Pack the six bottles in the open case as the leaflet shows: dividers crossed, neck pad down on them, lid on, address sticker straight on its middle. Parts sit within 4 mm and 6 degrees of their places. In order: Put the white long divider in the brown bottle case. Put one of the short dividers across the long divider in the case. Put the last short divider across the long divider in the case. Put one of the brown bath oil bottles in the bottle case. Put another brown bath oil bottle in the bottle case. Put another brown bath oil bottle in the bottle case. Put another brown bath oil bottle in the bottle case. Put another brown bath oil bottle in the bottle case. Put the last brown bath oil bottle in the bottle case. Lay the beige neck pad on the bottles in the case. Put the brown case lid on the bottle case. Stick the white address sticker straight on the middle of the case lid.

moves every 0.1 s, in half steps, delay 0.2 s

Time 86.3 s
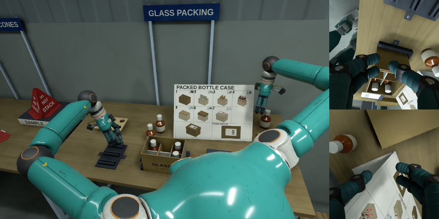C534 R610662478500600499451499413037t500472645i512526647m488527647e638597408 L436659428536593501498500600013t500515645i512486647m488486647e398613355

R565522562502512500500
R549518550500510498500
R529518532500506498500e485510525
R513518516
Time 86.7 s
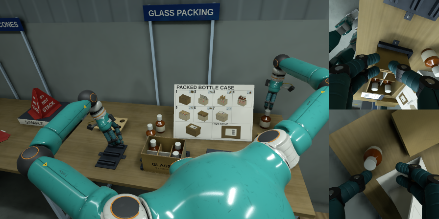C534 R625666491500600499442499418037t500472645i512526647m488527647e634603417 L436659428536593501498500600013t500515645i512486647m488486647e398613355

R504510507
hold
hold
R498498500
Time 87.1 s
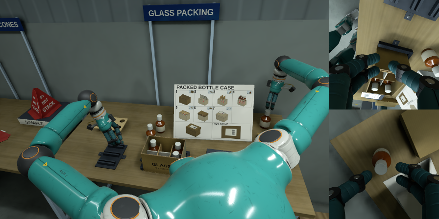C534 R627669493500600499442500419037t500472645i512526647m488527647e632604419 L436660428536593501498500600013t500515645i512486647m488486647e398613355

R498502501t500502501i500498500m500497500
R498516510t500503499i500497499m500496499
R496532517502502500500t500502500i500498500m500497500
R496540516m500499500
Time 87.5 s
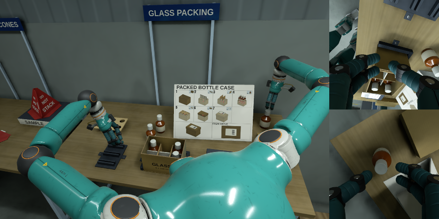C534 R627669494500600500442500419035t500473646i512525647m488526647e632604419 L436659428536593501498500600013t500515645i512486647m488486647e398613355

R498538508
R500530502
R500522500t500504500i500496500m500495500
R500512500i500495500
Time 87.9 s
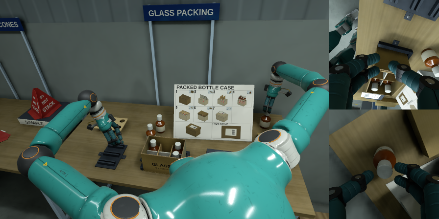C534 R627678496500600501441500419032t500475645i512524647m488524647e631607422 L436659428536593501498500600013t500515645i512486647m488486647e398613355

Rt500505500i500495500m500494500
R500500500t500504500i500495500m500494500
R500500500t500504500i500495500m500494500
Rt500499500i500495500m500500499
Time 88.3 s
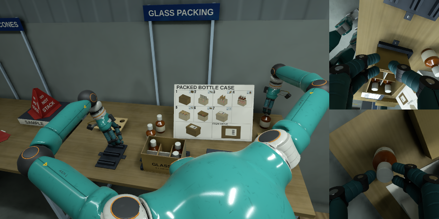C534 R626680496500600501441500419023t500479645i512519647m488519647e631608422 L436659428536593501498500600013t500515645i512486647m488486647e398613355

Rt500504499i500497499m500495498
Rt500513495i500491496m500489496
Rt500519493i500488495m500486495
Rt500517493
R500496500
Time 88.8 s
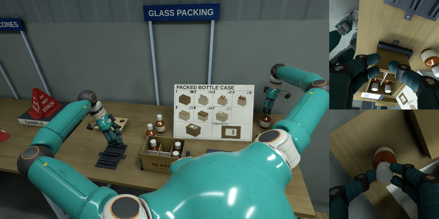C534 R626680496500600501441500419019t500480645i512516646m488517647e631608422 L436659428536593501498500600013t500515645i512486647m488486647e398613355

R500476494m500486495
R496452483
R486434457500502500500t500518493i500487495m500485495
R476428432500506500500t500517493
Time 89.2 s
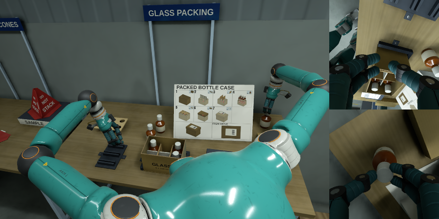C534 R626676495500600501441501419018t500481645i512516646m488517646e632605420 L436659428536593501498500600013t500515645i512486647m488486647e398613355

R463432416498512500500t500519492i500486494m500484494
R453440410498518500500t500521491i500484494m500482493
R442450411498522500500t500522489i500483493m500481492
R433456413498526501500
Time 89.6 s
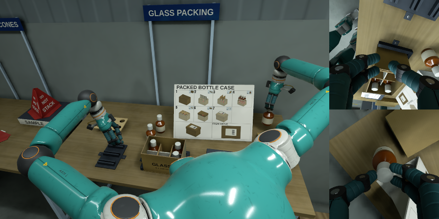C534 R620662480500600501436501423018t500481645i512516646m488517647e639596405 L436659428536593501498500600013t500515645i512486647m488486647e398613355

R422460418498528501500t500522490e512488460
R414464424500530502500e506496477
R406470433500530502500
R399474441498530501500
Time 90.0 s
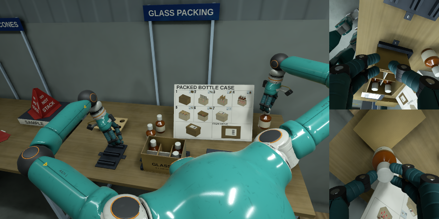C534 R607653464501600501424501435018t500482645i512516646m488517647e642592397 L436659428536593501498500600013t500515645i512486647m488486647e398613355

R393478448498530501500
R393482452498530501500
R389484457498530501500
R388488461498530501500
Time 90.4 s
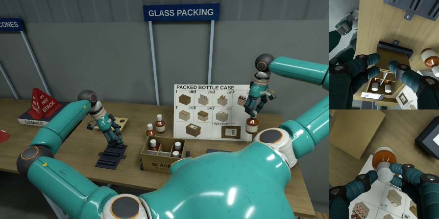C534 R582647449501600501410501457018t500482645i512516646m488517647e639594403 L436659428536593501498500600013t500515645i512486647m488486647e398613355

R387490465500528502500
R387490467500526502500e427514591
R386490469500526502500e410506586
R386492469498526501500e399502580
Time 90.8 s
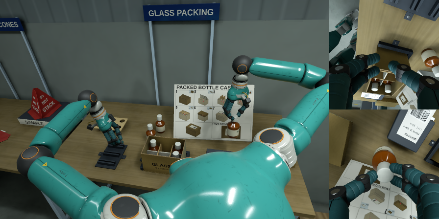C534 R557644441501600501403501477018t500482645i512516646m488517647e626598424 L436659428536593501498500600013t500515645i512486647m488486647e398613355

R384494470498526501500
R383498472498524501500
R383496472500522502500
R387498473500522502500
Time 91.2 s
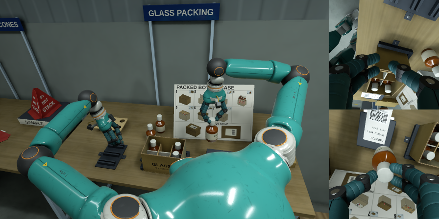C534 R531643434501600500400501496018t500482645i512516646m488517647e601598440 L436660428536593500498500600013t500515645i512486647m488486647e398613355

R385502475500520502500
R386504477500518502500e384492510
R392504477500516500500e391490499
R404504480500512500500e403494492
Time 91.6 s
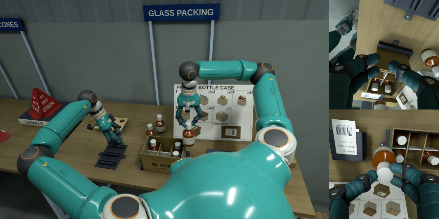C534 R506644429501600500401501512018t500482645i512516646m488517647e574597446 L436659428536593501498500600013t500515645i512486647m488486647e398613355

R422506482500510502500
R441506489500508502500
R465510493500506502500
R484514496
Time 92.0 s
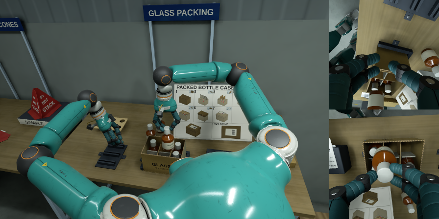C534 R486645425501600500402501521018t500482645i512516646m488517647e556597444 L436659428536593501498500600013t500515645i512486647m488486647e398613355

R496510499
hold
hold
hold
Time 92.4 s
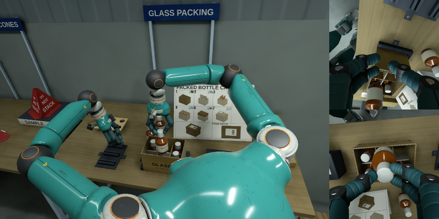C534 R482647424501600500403501523018t500482645i512516646m488517647e554598444 L436659428536593501498500600013t500515645i512486647m488486647e398613355

R501516502503500503500 Lt500509500i500491500m500491500
R502536507507500504500 Lt500512500i500488500m500488500
R502548507
R500552502
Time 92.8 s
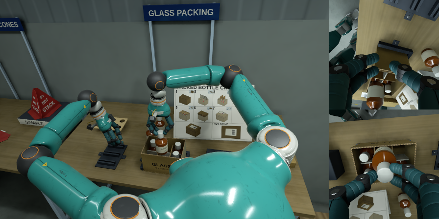C534 R482650424499600501403499523018t500482645i512516646m488517647e555599444 L436659428536593501498500600020t500519645i512482647m488482647e398613355

R498552500
R500550500
R500558500
R500566500e499530506
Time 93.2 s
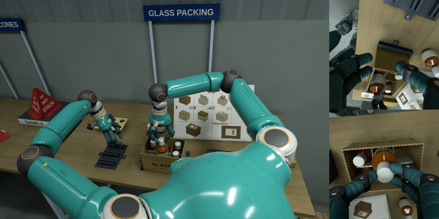C534 R482663425499600503403498523018t500482645i512516646m488517647e555606446 L436659428536593501498500600036t500527645i512474647m488474647e398613355

R500560500
R500546500
R500530500
R500522498
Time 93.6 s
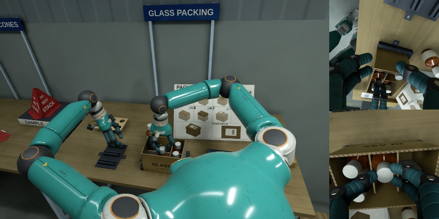C534 R483676425499600503403498523018t500482645i512516646m488517647e555613447 L436659428536593501498500600036t500527645i512474647m488474647e398613355

R500510500
hold
hold
R500502500t500511496i500491497m500490497
Rt500499500i500499500m500499500
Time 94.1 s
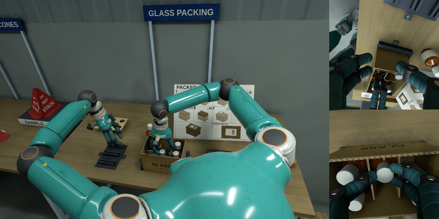C534 R483679425499600503403498523018t500482645i512516646m488517647e555614447 L436659428536593501498500600036t500527645i512474647m488474647e398613355

Rt500498500i500501500m500501500
Rt500498500i500502500m500502500
hold
R502502500
R502488500
R500466500
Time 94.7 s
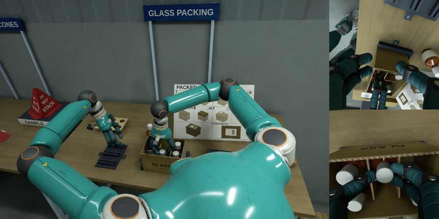C534 R482679425499600503403498523023t500479645i512519647m488519647e555615447 L436660428536593501498500600036t500527645i512474647m488474647e398613355

R505446505
R516440518t500501500i500501500m500501500
R530450535t500500501
R545466551i500502500
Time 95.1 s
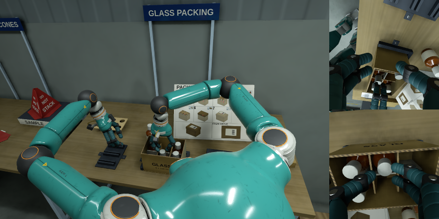C534 R483672425498600503403498523023t500479645i512519647m488519647e556611447 L436659428536593501498500600036t500527645i512474647m488474647e398613355

R550478556e561486503
R543486548e551488501
R532490537
R523496524
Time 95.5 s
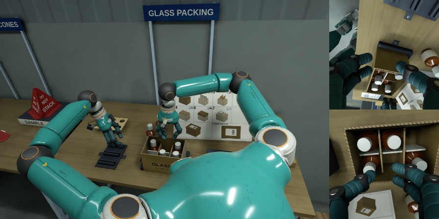C534 R493663437498600503403498523025t500479646i512521647m488520647e569606448 L436659428536593501498500600036t500527645i512474647m488474647e398613355

R513496516
hold
hold
hold
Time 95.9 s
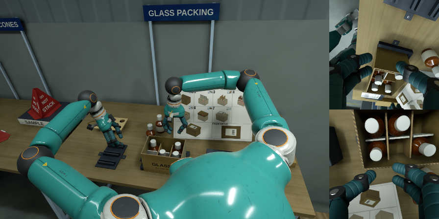C534 R497662441499600503403498523025t500479646i512521647m488520647e573606448 L436659428536593501498500600036t500527645i512474647m488474647e398613355

R500500500
hold
B501503494
B502507484
B504512473
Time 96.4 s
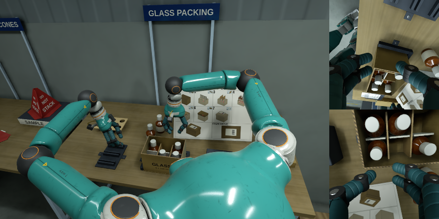C534 R498662441499600503403498524025t500479646i512521647m488520647e573606447 L436659429536593500499500600036t500527645i512474647m488474647e397613356

B506516462
B508521453
B510524444
B511527437
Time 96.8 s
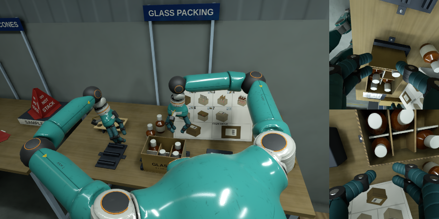C534 R503662443499600503406498534025t500479646i512521647m488520647e578606440 L440659437536593496510500600036t500527645i512474647m488474647e393613369

B512530430
B512531426
B513532424
B513533423
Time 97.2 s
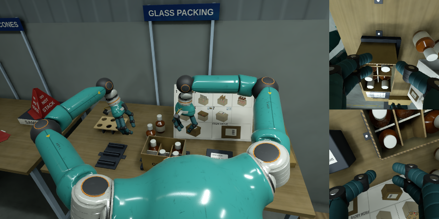C534 R510662444499600503414498551025t500479646i512521647m488520647e583606430 L447659449534593490527500596036t500527645i512474647m488474647e390613387

B513532424
B513531426
B512529431
B511528435
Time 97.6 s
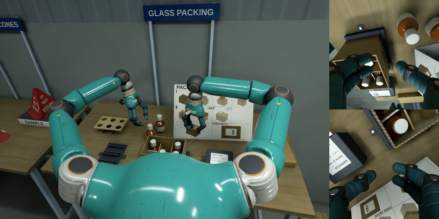C534 R521662442500600503430498571025t500479646i512521647m488520647e589606407 L462659464531593481552500586036t500527645i512474647m488474647e391613423

B509524443
B508520452
B507517461
B505513471
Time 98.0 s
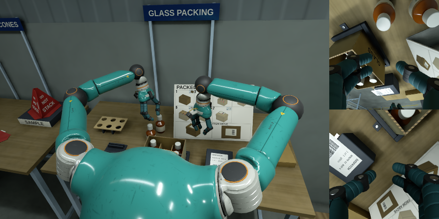C534 R529662440501600503444498583025t500479646i512521647m488520647e589606393 L475659472527593476566500575036t500527645i512474647m488474647e398613444

B502508482
B500503493
hold
hold
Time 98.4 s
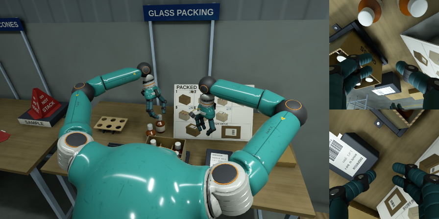C534 R531662439501600503449498586025t500479646i512521647m488520647e589606389 L479660474525593474571500571036t500527645i512474647m488474647e400613451

hold
hold
hold
hold
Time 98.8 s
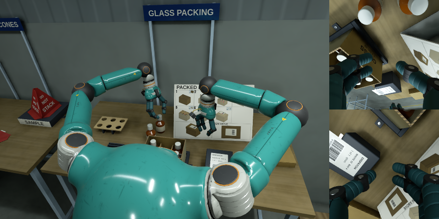C534 R532663439501600503449498586025t500479646i512521647m488520647e589606389 L479660474525593475571500571036t500527645i512474647m488474647e400613451

hold
hold
L487504501505508505500
L473508501512518511500
L467510500519526515500
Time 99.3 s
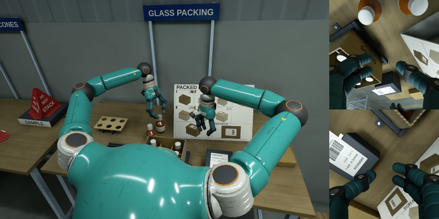C534 R532662439501600503449498586025t500479646i512521647m488520647e589606389 L479660474525594475571500570036t500527645i512474647m488474647e400613451

L465512499522532518500
L463512499525532517500
L465512499523528514500
L469510498520524511500
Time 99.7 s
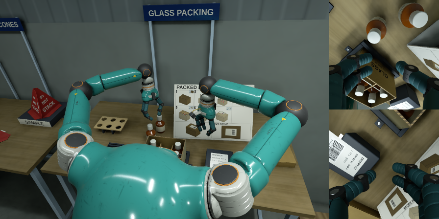C534 R532662439501600503449498586025t500479646i512521647m488520647e589606389 L470663475507599488586500551036t500527645i512474647m488474647e398610450

L473512499515520508500
L484514500509512504500
L494516500
L498510500
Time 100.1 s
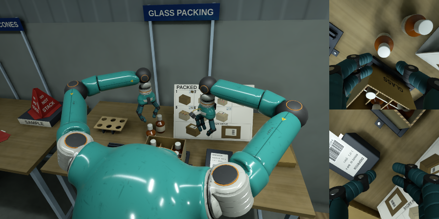C534 R532662439501600503449498586025t500479646i512521647m488520647e589606389 L465665475501600499592500539036t500527645i512474647m488474647e395609449

hold
hold
hold
L503520503t500498500i500502500m500502500
L507538506t500494499i500505499m500505499
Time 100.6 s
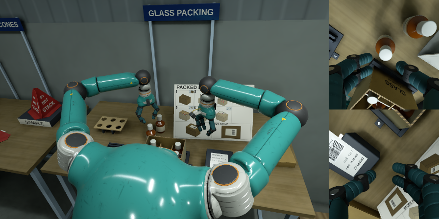C534 R532662439501600503449498586025t500479646i512521647m488520647e589606389 L464667475500600500592500538036t500527645i512474647m488474647e394610448

L505542503t500498500i500502500m500502500
L501536502t500493499i500506499m500506499
L500532500t500501500i500499500m500499500
L502522500t500498500i500503500m500503500
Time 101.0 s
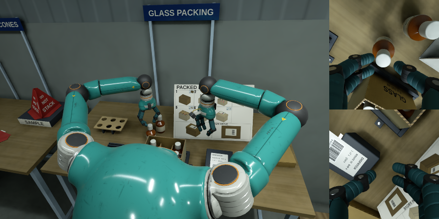C534 R532663439501600503449498586025t500479646i512521647m488520647e589606389 L465674476500600500592500539030t500524645i512477646m488477646e395613449

L500512500t500497501i500504501m500504501
Lt500497501i500504501
Lt500496500i500504500m500505500
Lt500501500i500506500m500501500
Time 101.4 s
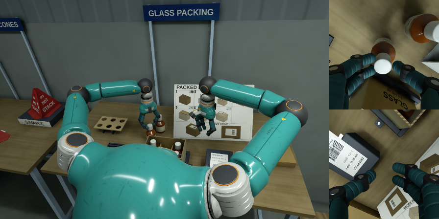C534 R532662439501600503449498586025t500479646i512521647m488520647e589606389 L465678476500600500592500539024t500521645i512480647m488480647e395616449

Lt500499499i500501499m500502499
Lt500490496i500507497m500508497
Lt500481493i500512495m500514495
L502496500
